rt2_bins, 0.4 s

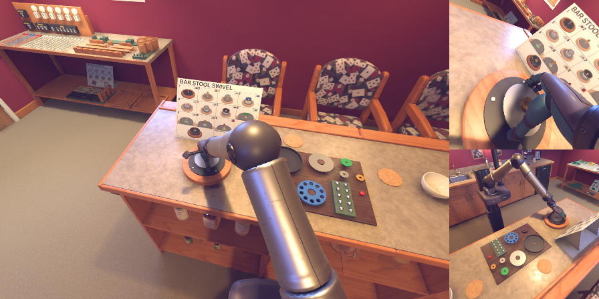R 609 400 47, 7 5 -100, 84 54 8, 96, tips 17 -22 118, 21 95 125, 3 99 123, -13 94 122, -28 113 96. Base. Camera 21 174 774, 67 15 -73, 22 -98 0

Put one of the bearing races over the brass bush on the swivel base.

0 128 128 128 128 128 128 0 131 126 127 128 133 127 128 132 128 127 133 128 128 129 126 128 128 128
